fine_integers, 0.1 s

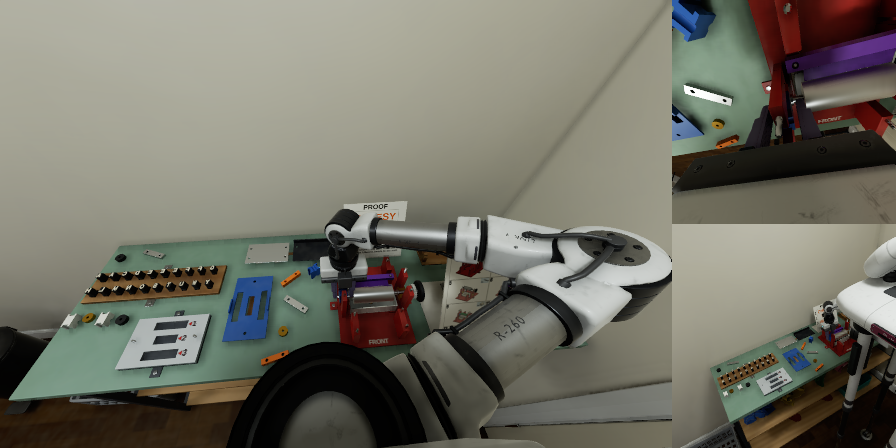R 526 -47 85, -16 0 -99, 0 -100 0, 33. Base. Camera 249 -6 656, 68 -5 -73, -8 -100 0
52649,-4711,8481,-31289,-51,2520,3277,0,0,0

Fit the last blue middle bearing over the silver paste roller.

52649,-4711,9181,-31283,-49,2518,3277,7,-1,0
